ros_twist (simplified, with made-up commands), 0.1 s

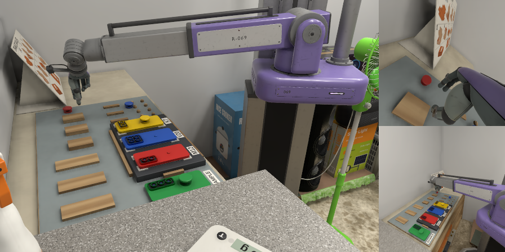R 28 -783 80, 0 1 -100, -89 -46 -1, 42, tips 15 19 122, 24 76 123, 6 76 123, -9 32 78, -18 32 70. Base. Camera 1094 -257 526, -89 -8 -45, -9 100 0

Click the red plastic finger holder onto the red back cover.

twist: {linear: {x: -0.060, y: -0.166, z: -0.050}, angular: {x: 0.00, y: 0.01, z: 0.13}}
gripper: {position: 0.042}
thumb: {thumb_x: 0.000, thumb_y: 0.000, thumb_z: 0.000}
index: {index_x: 0.000, index_y: 0.000, index_z: 0.000}
middle: {middle_x: 0.000, middle_y: 0.000, middle_z: 0.000}
ring: {ring_x: 0.000, ring_y: 0.000, ring_z: 0.000}
little: {little_x: 0.000, little_y: 0.000, little_z: 0.000}
cmd_vel: {linear: {x: 0.000, y: 0.000}, angular: {z: 0.00}}
